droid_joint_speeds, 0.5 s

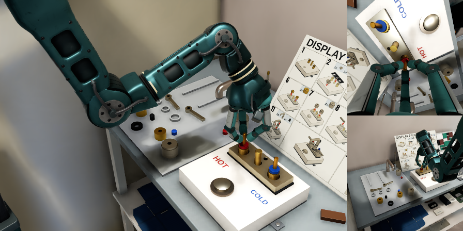R joints 19 12 102 -30 -86 -135, 444 -181 117, 1 0 -100, -35 94 0, 12, tips 0 -13 151, 13 8 152, -13 8 152. Torso joints 829. Base. Camera -131 -602 693, 52 61 -59, 74 -67 -4

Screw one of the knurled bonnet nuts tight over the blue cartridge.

[-0.44, -0.08, 0.34, -0.20, -0.42, 0.19, 0.69, 0.000, -0.031, 0.003, 0.026, 0.016, 0.000, -0.025, 0.014, 0.002, 0.000, 0.000, 0.000, 0.000]
